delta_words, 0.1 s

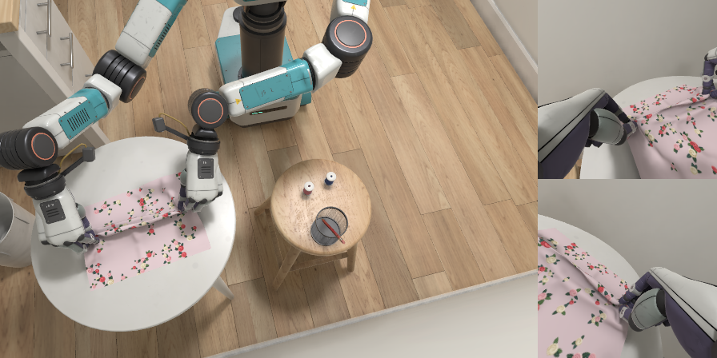R -352 729 175, 3 100 -9, 31 -9 -95, 0, tips 16 44 120, 24 56 121, 7 55 122, -8 29 64, -17 31 56. L -159 722 247, -41 89 -22, -31 9 95, 0, tips 23 -50 120, 16 -58 121, 7 -34 72, -8 -28 64, -17 -31 56. Camera 1387, 3 92 40, 100 -3 0

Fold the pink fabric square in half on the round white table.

R right 2 away 1 open 1t500508497i499496498m499497499r500499499l500500501 L right 1 away 1t497473483i506530485m500501498r500500499l501501501
